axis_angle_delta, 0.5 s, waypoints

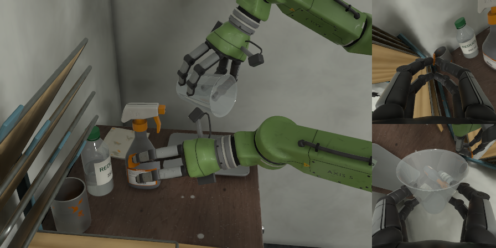R 517 -118 262, 51 16 -85, 59 65 48, 65, tips 18 -41 146, 18 40 147, -18 36 146, -18 -37 146. L 611 61 178, 95 0 -30, -19 -78 -60, 0, tips 18 8 147, 18 -9 146, -18 -7 146, -18 7 146. Camera 468 644 659, 9 -84 -54, -99 -10 0

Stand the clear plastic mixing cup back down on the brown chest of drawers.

right position: 0.0 0.0 0.0; rotation: 0.99 -0.05 0.14 0.1; gripper: 5.0; thumb: 0.0 0.6 -0.1; index: 0.0 -0.9 -0.1; middle: 0.0 -0.9 -0.1; ring: 0.0 0.9 -0.1
left position: 9.4 0.3 -1.3; rotation: -0.24 0.84 0.49 22.8; gripper: 0.0; thumb: 0.0 -0.2 -0.1; index: -0.2 0.3 -0.1; middle: 0.0 0.2 -0.1; ring: 0.0 -0.2 -0.1
